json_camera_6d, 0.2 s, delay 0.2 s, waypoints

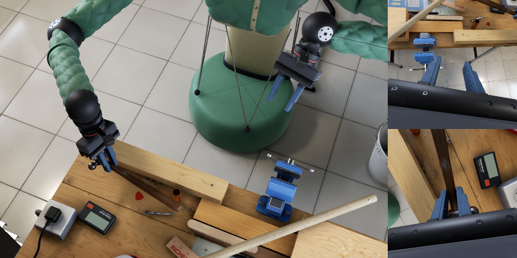R -235 101 1338, 24 77 60, -59 60 -54, 17. L 227 -72 1253, -41 83 37, -79 -53 33, 44. Camera 1300, -1 -52 -85
{"right": {"position": [-0.235, 0.101, 1.338], "rotation": [0.774, 0.222, -0.593, -0.588, 0.601, -0.542], "gripper": 0.017}, "left": {"position": [0.227, -0.072, 1.253], "rotation": [-0.467, 0.159, -0.870, -0.785, -0.527, 0.326], "gripper": 0.044}}

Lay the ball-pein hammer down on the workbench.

{"right": {"position": [-0.290, 0.120, 1.372], "rotation": [0.694, 0.438, -0.571, -0.698, 0.605, -0.384], "gripper": 0.000}, "left": {"position": [0.228, -0.073, 1.253], "rotation": [-0.467, 0.159, -0.870, -0.785, -0.527, 0.325], "gripper": 0.044}}
